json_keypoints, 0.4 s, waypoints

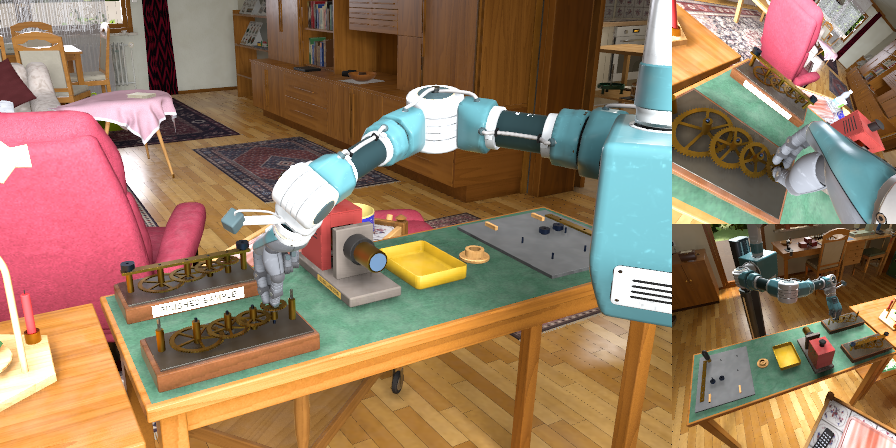R 582 54 83, 0 1 -100, 80 -60 0, 2, tips 16 38 124, 24 53 125, 6 56 125, -10 43 56, -22 42 51. Base. Camera 62 881 553, 41 -85 -34, -90 -44 -1
{"arm": {"points": [581.5, 52.9, 203.3, 573.0, 60.2, 83.4, 590.5, 46.9, 83.3], "thumb": [16.2, 37.5, 124.0], "index": [24.2, 53.0, 125.5], "middle": [6.3, 56.0, 124.6], "ring": [-10.4, 43.0, 56.0], "little": [-21.9, 41.9, 50.9]}, "base": [0.0, 0.0, 0.000]}

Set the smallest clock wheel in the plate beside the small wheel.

{"arm": {"points": [582.3, 52.3, 192.3, 574.6, 59.0, 72.3, 590.5, 46.9, 72.3], "thumb": [17.3, 45.6, 121.4], "index": [22.9, 49.5, 123.9], "middle": [6.0, 52.8, 123.4], "ring": [-10.6, 43.3, 55.9], "little": [-21.5, 41.9, 50.8]}}
